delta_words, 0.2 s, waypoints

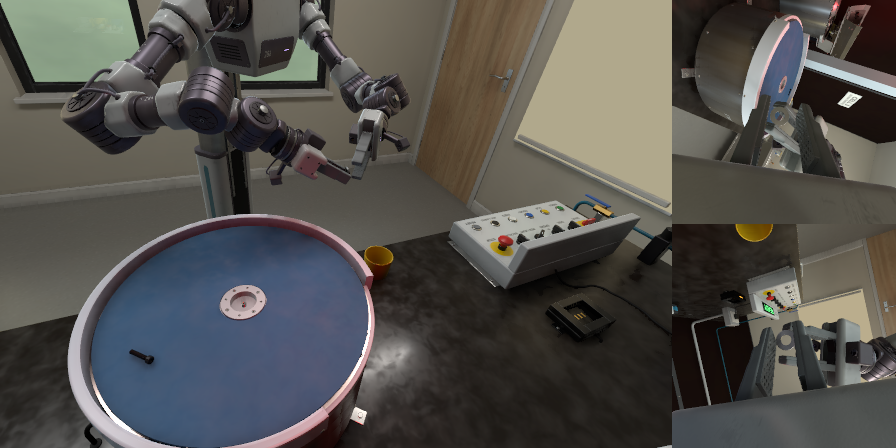R 49 320 612, 80 53 29, -34 0 94, 22. L 70 306 612, -28 38 -88, -12 -93 -36, 32. Camera 610, 5 59 81, 100 -9 0

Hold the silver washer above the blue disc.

R right 0 close 8 L left 4 down 2 near 2 open 1
